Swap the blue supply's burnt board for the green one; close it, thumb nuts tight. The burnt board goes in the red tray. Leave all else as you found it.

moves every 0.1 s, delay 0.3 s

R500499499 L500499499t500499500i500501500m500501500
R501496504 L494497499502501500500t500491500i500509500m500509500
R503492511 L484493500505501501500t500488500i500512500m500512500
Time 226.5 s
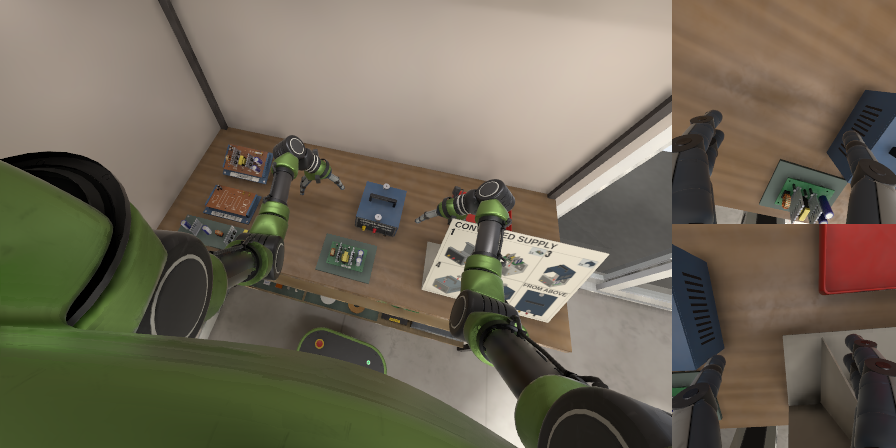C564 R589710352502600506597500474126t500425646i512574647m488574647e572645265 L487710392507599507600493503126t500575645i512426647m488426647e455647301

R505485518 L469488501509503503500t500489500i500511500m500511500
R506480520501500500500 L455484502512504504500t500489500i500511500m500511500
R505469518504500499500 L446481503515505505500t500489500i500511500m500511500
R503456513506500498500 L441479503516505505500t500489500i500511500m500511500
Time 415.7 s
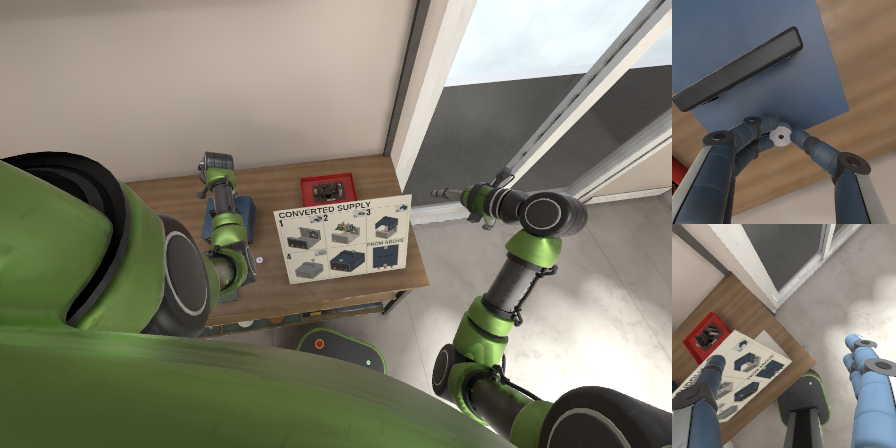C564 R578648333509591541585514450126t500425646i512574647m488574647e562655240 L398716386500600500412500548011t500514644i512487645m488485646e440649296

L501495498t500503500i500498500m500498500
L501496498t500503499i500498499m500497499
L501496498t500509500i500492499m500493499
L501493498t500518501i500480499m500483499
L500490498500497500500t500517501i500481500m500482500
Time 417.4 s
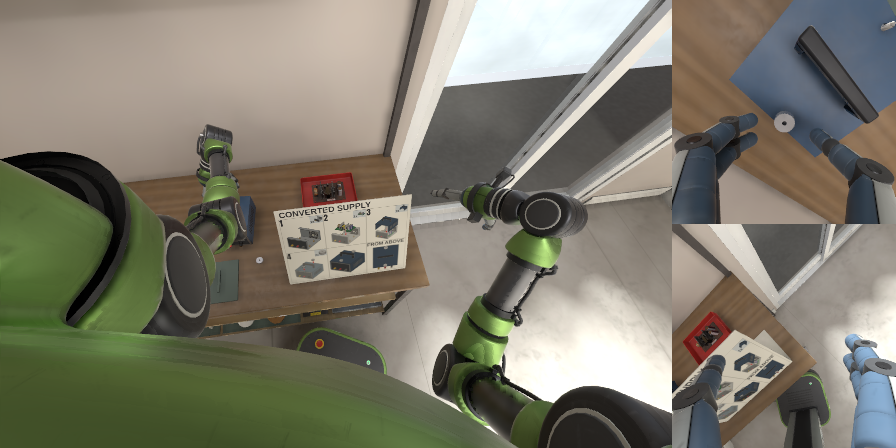C564 R578648333509591542585514450126t500425646i512574647m488574647e562655239 L398711387500600501442501418057t500537645i512463647m488464646e432631322

L501497497499430499500
L502497497500430499500
L502498498500430499500
L502498498500430499500
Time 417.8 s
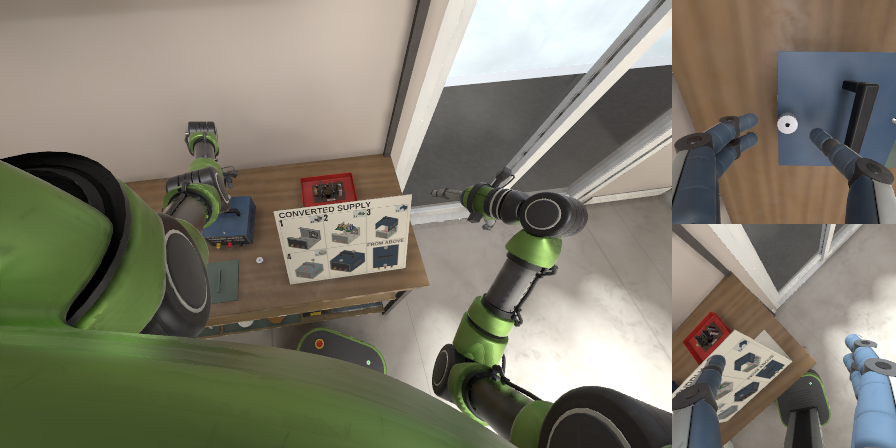C564 R578648333509591542585514450126t500425646i512574647m488574647e562655239 L398711387499600501507501400057t500537645i512463647m488464646e425623329

L502498498501430499500
L501498499501430499500
L502498499501430499500
L502497499501434499500
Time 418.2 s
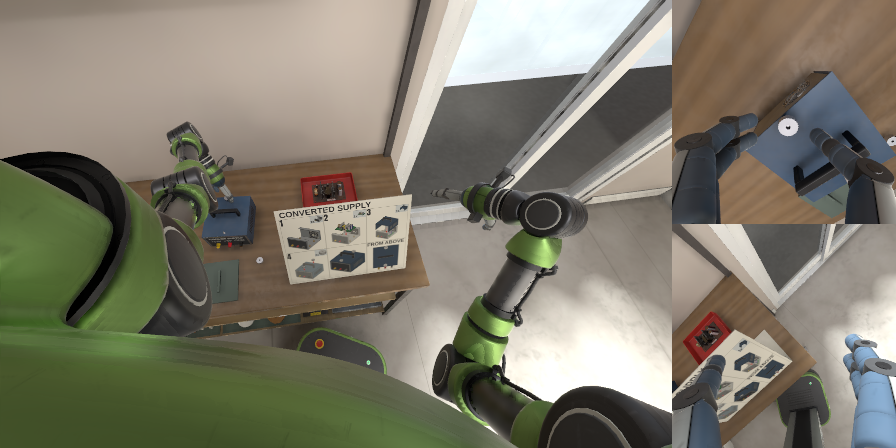C564 R578648333509591542585514450126t500425646i512574647m488574647e562655240 L398711387499600499582501443057t500537645i512463647m488464646e420627322

L502494498501452499500
L502488498502473499500
L502476499501489500500
L502468497501494500500
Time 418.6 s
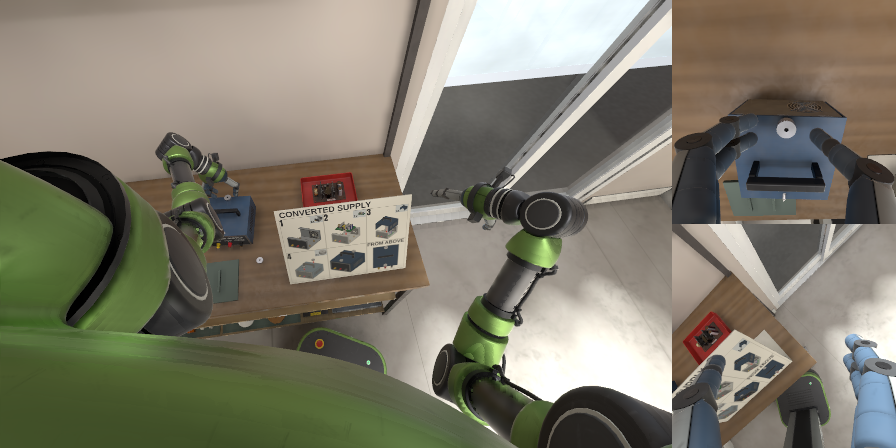C564 R578648333509591542585514450126t500425646i512574647m488574647e562655240 L398710387499600499599501516057t500537645i512463647m488464646e423638310

L508470491500488500500
L515479483500480501500
L520489478499473501500
L523496475499470501500
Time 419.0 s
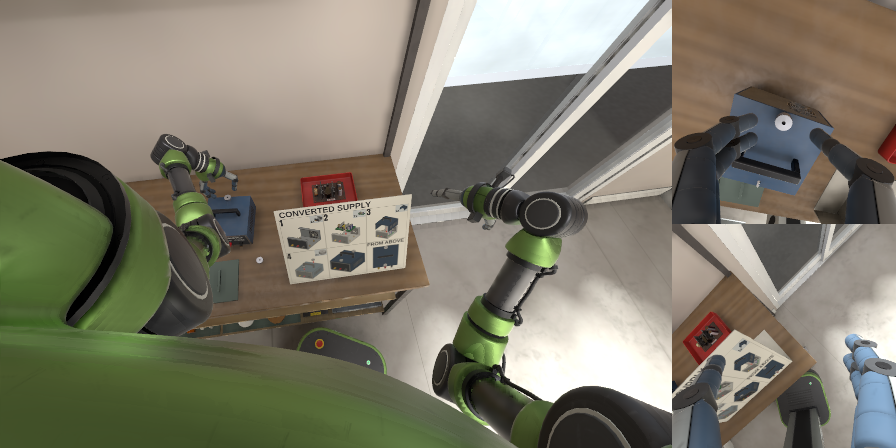C564 R578648333509591542585514450126t500425646i512574647m488574647e562655240 L399704387500600500595500532057t500537645i512463647m488464646e425640307

L524500475500468500500
L524502475500468501500
L523503476500468501500
L523503476499468501500
